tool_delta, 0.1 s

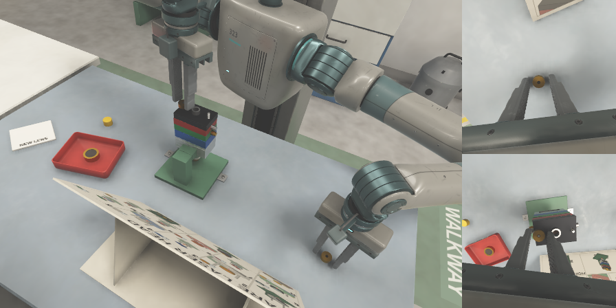R -71 426 559, 0 100 0, 74 0 -67, 31. L 278 624 289, 0 100 1, -75 0 66, 40. Camera 1495, 7 73 68, 100 -9 0

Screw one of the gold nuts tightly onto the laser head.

R499500501500500427500 L500500500
